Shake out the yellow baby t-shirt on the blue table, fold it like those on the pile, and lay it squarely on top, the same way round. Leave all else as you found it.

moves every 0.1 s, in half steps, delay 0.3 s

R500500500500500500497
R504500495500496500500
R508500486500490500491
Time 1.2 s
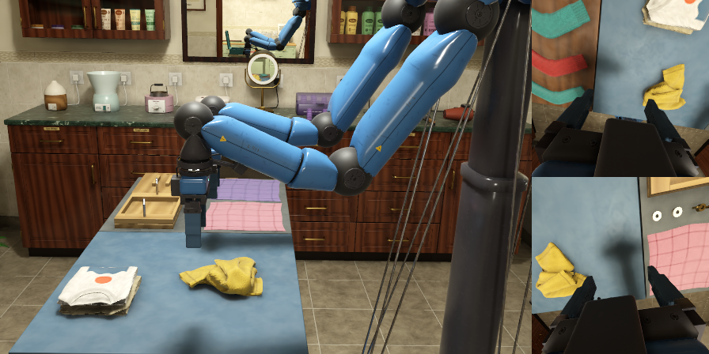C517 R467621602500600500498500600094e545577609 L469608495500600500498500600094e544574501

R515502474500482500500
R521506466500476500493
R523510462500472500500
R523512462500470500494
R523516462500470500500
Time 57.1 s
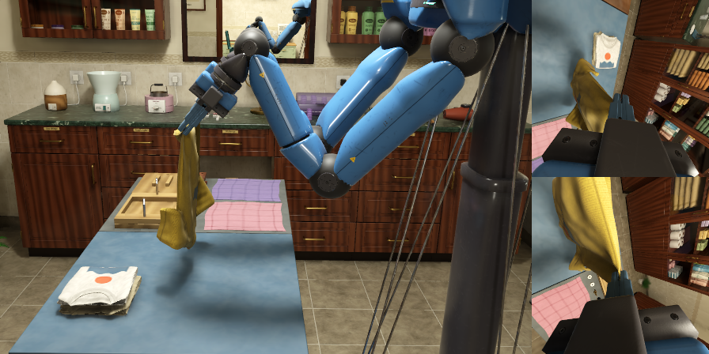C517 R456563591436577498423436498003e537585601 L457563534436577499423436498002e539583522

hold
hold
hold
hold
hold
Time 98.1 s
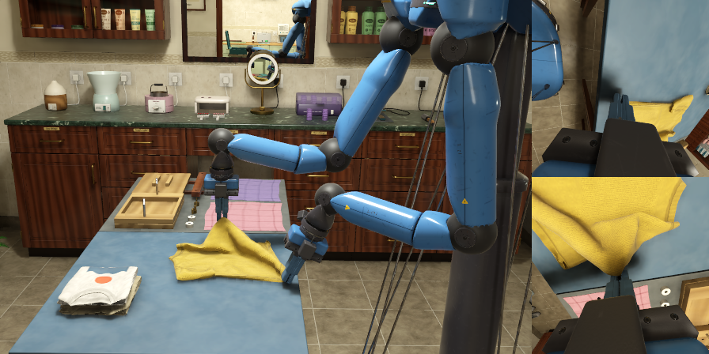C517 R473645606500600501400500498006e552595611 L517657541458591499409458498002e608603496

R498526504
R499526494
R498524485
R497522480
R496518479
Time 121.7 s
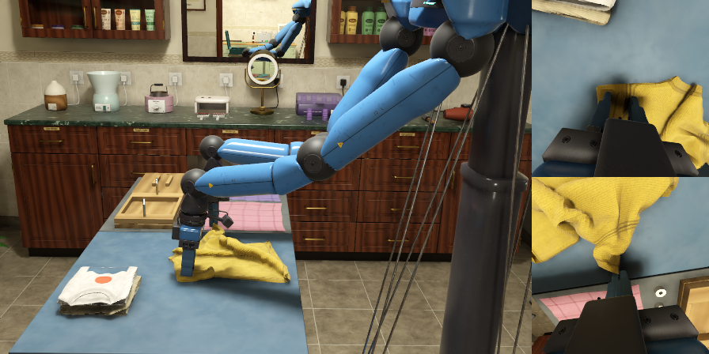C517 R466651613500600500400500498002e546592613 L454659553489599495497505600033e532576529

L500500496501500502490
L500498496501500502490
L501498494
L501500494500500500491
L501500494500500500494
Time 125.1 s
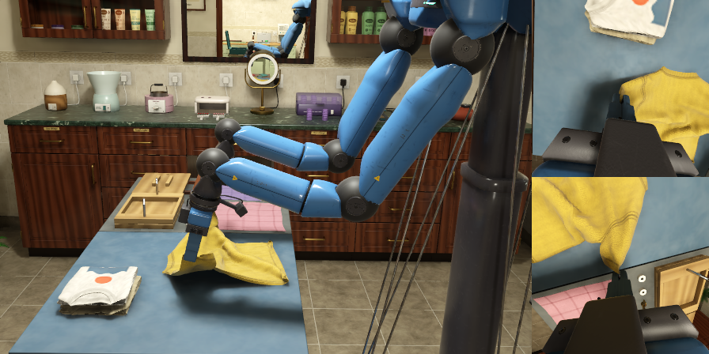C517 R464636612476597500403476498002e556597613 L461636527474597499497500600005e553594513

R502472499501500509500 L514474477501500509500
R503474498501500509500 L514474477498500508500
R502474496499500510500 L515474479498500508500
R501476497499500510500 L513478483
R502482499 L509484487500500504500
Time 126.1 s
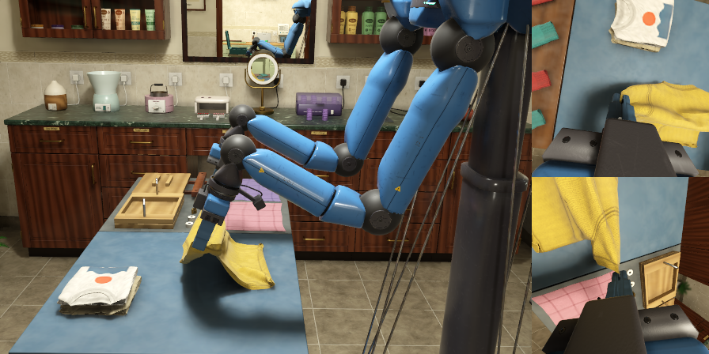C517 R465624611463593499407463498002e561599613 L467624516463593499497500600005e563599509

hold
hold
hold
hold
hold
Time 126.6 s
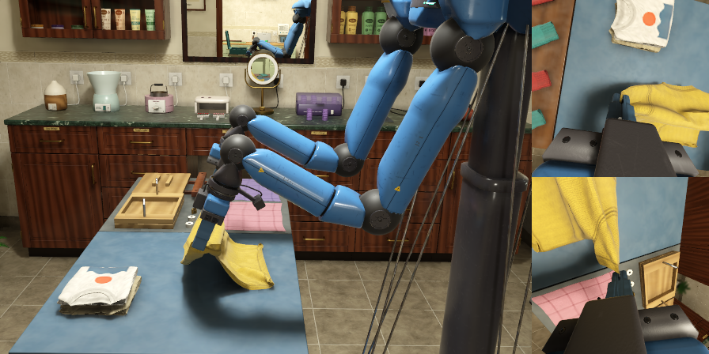C517 R465624611462593500407462498002e561599613 L466624517463593499497500600005e563599509

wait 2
R502504503499500503500 L504504502499500503500
R505510504499500506500 L507510503499500506500
R509514506498500508500 L509516506500500507500
R510518508499500510500 L511518507500500512500
R510522508500500512500 L513520506500502512500
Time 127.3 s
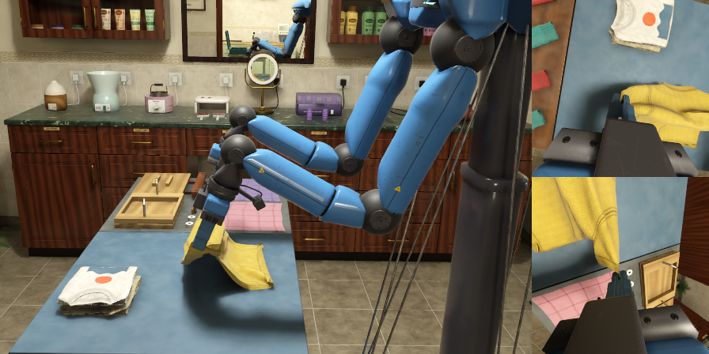C517 R465625611461592500408461498002e563600613 L467625517461592499497500600005e565599509

R511522507500500512500 L511520507500502512500
R511520507499500513500 L510522505500500512500
R511520507500500512500 L510524505499500510500
R510522505499500510500 L510522505499500510500
R510524505500500507500 L510522505501500509500
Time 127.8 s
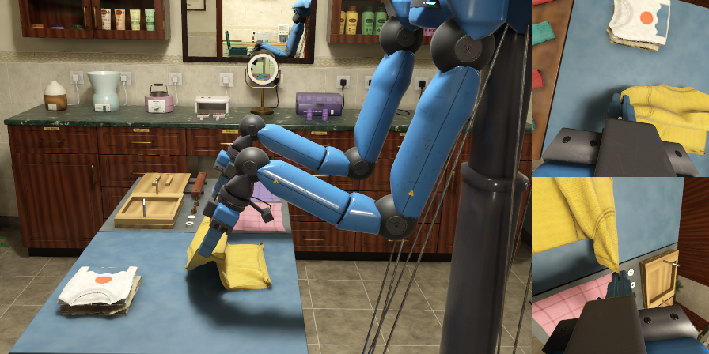C517 R467631613452588499412452498002e573602613 L470631519452588499498500600005e574602508

R510524505500500507500 L512522504500500507500
R510522505501500509500 L512522504500500507500
R509518504500500507500 L508518505500500507500
R507512503499500506500 L507514503500500504500
R503506501
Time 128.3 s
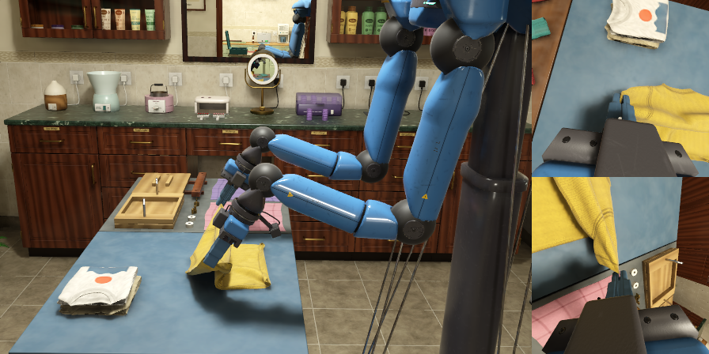C517 R470637615445584498416445498002e582604614 L473637520445584498498500600005e583604507

L500502500
hold
hold
hold
hold
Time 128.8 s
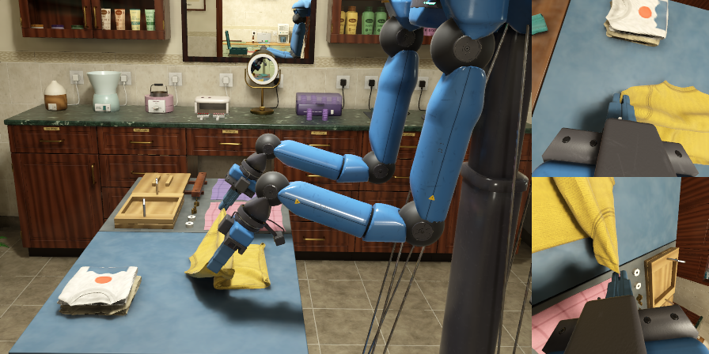C517 R471639615443582498418443498002e584604613 L473639520443582499498500600005e585604507

hold
R494500501501500497500 L494500501
R486500504501500494500 L487500501500500496500
R478502507500500493500 L479500504500500493500
R474504507501502490500 L473502505499500491500
R474504507501502490500 L470504505501500490500
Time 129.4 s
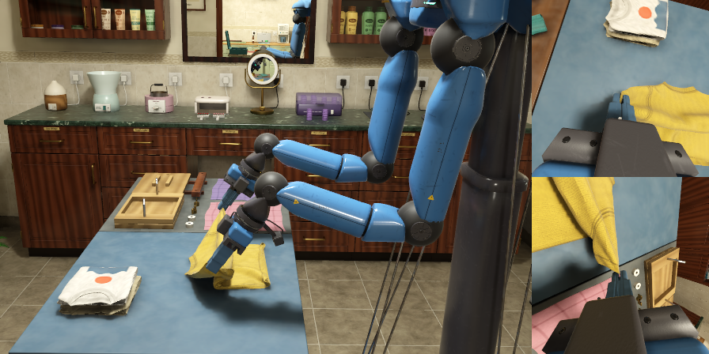C517 R470639616444583498417444498002e581604614 L472639521444583499498500600005e583604508

R471504506501500490500 L470504505501500490500
R473504505501500490500 L474504504501500490500
R473504505501500490500 L475504506500500488500
R473506505501500490500 L474506504500500488500
R473508505501500490500 L473508505501500490500
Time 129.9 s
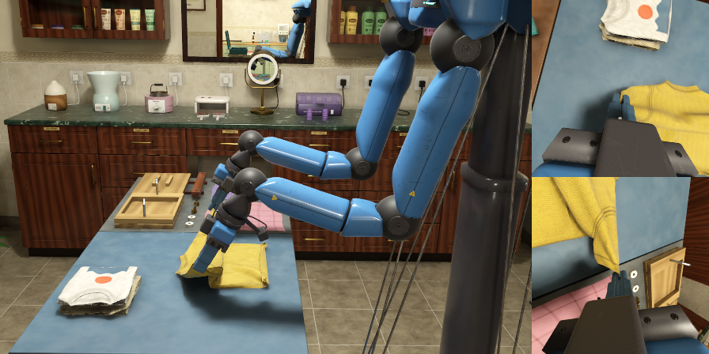C517 R462641617453588499412453498002e569601614 L464641522452588499498500600005e571601509

R474512504500500488500 L473512505501500490500
R474514504500500488500 L474514504499500491500
R475514506501500490500 L476514503499500491500
R477514505501500490500 L476514503501500490500
R478516502499500491500 L476516503500500488500
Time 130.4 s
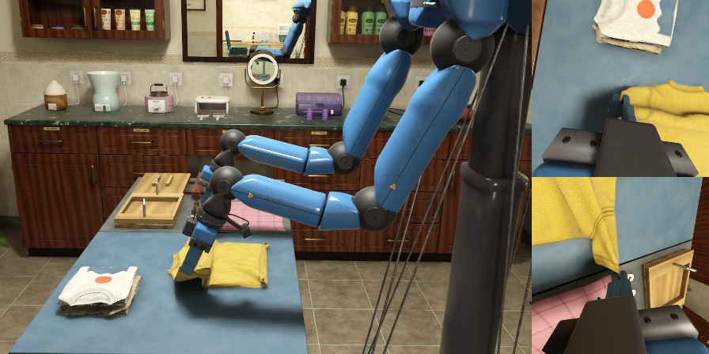C517 R455644619462592500408462498002e557597615 L457644523461592499498500600005e559597511

R478518502501500490500 L478518502500500488500
R479518504500500488500 L478518502501500490500
R480518503500500488500 L480518503501500490500
R485516502500500493500 L485516502502500492500
R488512500500500496500 L491512501501500494500
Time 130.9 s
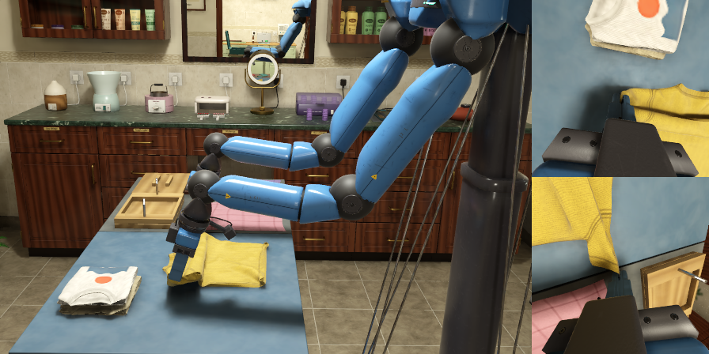C517 R448649620471596500404471498002e545591616 L450649524471596499498500600005e547591513

R496504500501500497500 L497506499
hold
hold
L500498500
R500500500
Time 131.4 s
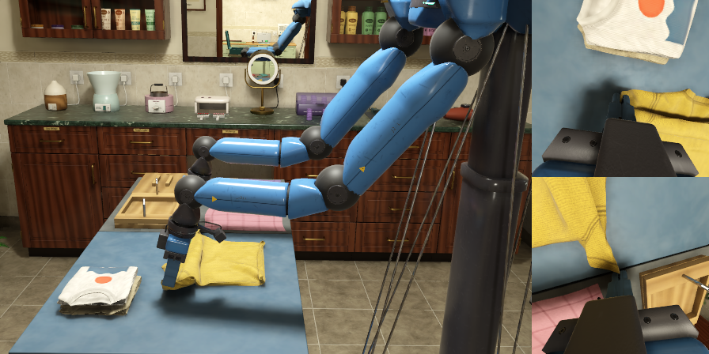C517 R446652620476597500403476498002e540588616 L448652524475597500498500600005e541587513

hold
L503500501
R506500501 L506500501 B502501500
R508500502 L508500502 B504501500
R511500503 L508500502 B505501500
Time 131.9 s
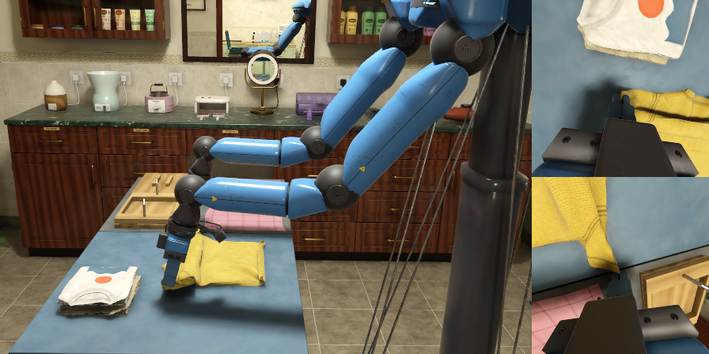C517 R446652620476597500403476498002e540588616 L448652524475597500498500600005e542587513

R512500504 L511500503 B506502500
R515500505 L515500505 B508503500
R518498506 L518500506 B509503500
R520500506 L519500507 B510503500
R521500508 L521500508 B511503500
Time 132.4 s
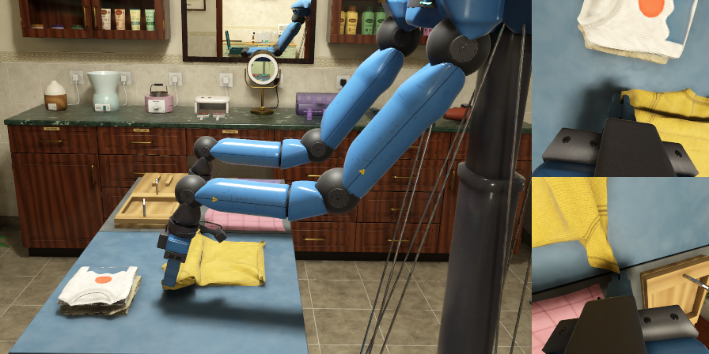C517 R446651620475597500403475498002e540590615 L448651524475597500498500600005e542589512

R524500508 L524500508 B512503500
R524502508 L527500509 B513504500
R527500509 L527500509 B514504500
R529500508 L526500507 B514504500
R529500508 L529500508 B514505500
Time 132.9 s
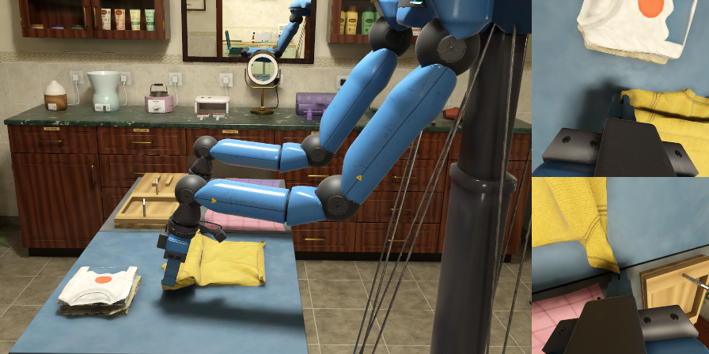C517 R446652620475597500403475498002e540594614 L448651524475597499498500600005e541593510

R530500510 L532500510 B515505500
R532500510 L531500511 B516505500
R531500511 L530500510 B516505500
R530500510 L530500510 B516505500
R530500510 L531500511 B516504500
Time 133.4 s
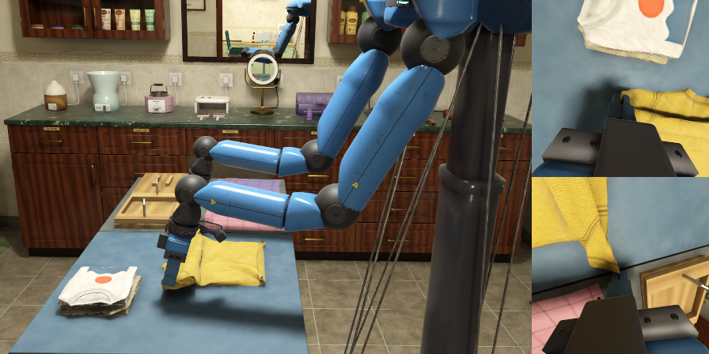C517 R446652620475597500403475498002e540597611 L448651524475597500498500600005e541596508

R530500510 L531500511 B515504500
R530500510499500498500 L530500510 B515505500
R530498510 L530500507 B515505500
R529498508 L529498508 B514504500
R526500507 L526500507 B513504501
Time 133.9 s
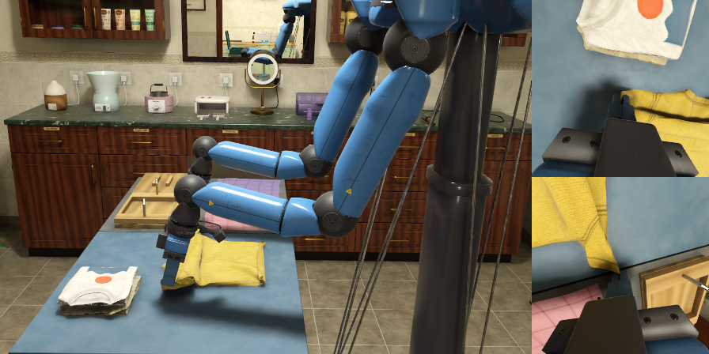C517 R445652620476597500403476498002e539600609 L448652524475597499498500600005e540599504

R524500508 L524500508 B512504501
R521500508 L523500507 B512503500
R521500508 L520498506 B511503499
R519500507 L519500507 B509503500
R517500504 L516500507 B508503500
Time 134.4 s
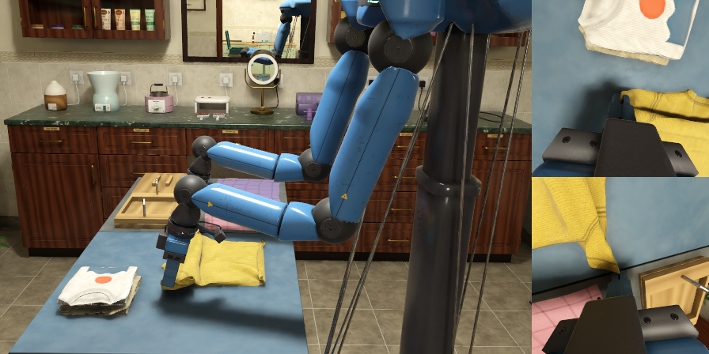C517 R445652620476597500403476498002e538602606 L447652524475597500498500600005e539601501

R514498503 L514498503 B507502500
R512498504 L511498503 B506502500
R509500504 L508500502 B504501500
L507500503
R503500501 B501500500
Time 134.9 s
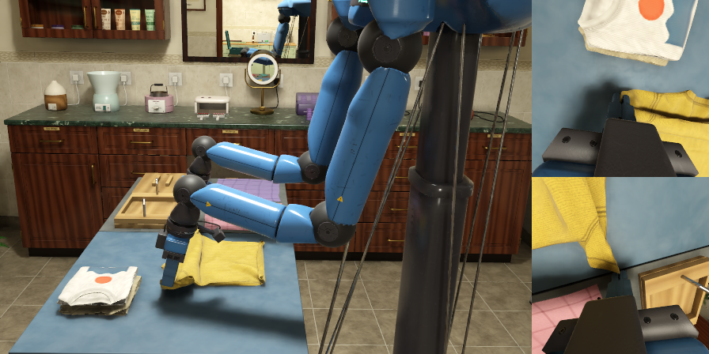C517 R445652620476597500403476498002e537603604 L447651524475597500497500600005e538602500

hold
hold
hold
R504500500501500497500 L504502500501500497500
R512502500500500496500 L512502500500500496500
